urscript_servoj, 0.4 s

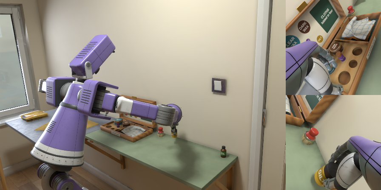R joints 90 60 -85 95 66 -27 1, 582 -224 97, 25 0 -97, 74 65 19, 33, tips 16 20 125, 24 69 125, 7 69 125, -10 43 56. L joints 106 90 -98 109 101 -39 -28, 433 366 138, 0 0 -100, -80 61 0, 42, tips 15 -19 124, 24 -76 125, 6 -76 125, -10 -40 65. Torso joints 441. Base. Camera -601 -1154 730, 68 69 -24, 70 -71 -6
servoj([1.5783, 1.0411, -1.4919, 1.6638, 1.1529, -0.4637, 0.0106]) # right
rq_move(166) # right
set_thumb([0.016, 0.020, 0.125]) # right
set_index([0.024, 0.069, 0.125]) # right
set_middle([0.007, 0.069, 0.125]) # right
set_ring([-0.010, 0.043, 0.056]) # right
servoj([1.8500, 1.5732, -1.7177, 1.8964, 1.7689, -0.6835, -0.4861]) # left
rq_move(144) # left
set_thumb([0.015, -0.019, 0.124]) # left
set_index([0.024, -0.076, 0.125]) # left
set_middle([0.006, -0.076, 0.125]) # left
set_ring([-0.010, -0.040, 0.065]) # left
set_torso([0.441])
set_base([0.000, 0.000, 0.0000])

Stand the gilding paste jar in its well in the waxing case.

servoj([1.5104, 0.8959, -1.4252, 1.8319, 0.7281, -0.6709, 0.4521]) # right
rq_move(205) # right
set_thumb([0.017, 0.036, 0.121]) # right
set_index([0.023, 0.062, 0.124]) # right
set_middle([0.006, 0.061, 0.123]) # right
set_ring([-0.010, 0.042, 0.057]) # right
servoj([1.8756, 1.7367, -1.8110, 1.9528, 1.7508, -0.6173, -0.4835]) # left
rq_move(133) # left
set_thumb([0.015, -0.016, 0.124]) # left
set_index([0.024, -0.077, 0.125]) # left
set_middle([0.006, -0.077, 0.125]) # left
set_torso([0.440])
set_base([0.000, 0.000, -0.0001])
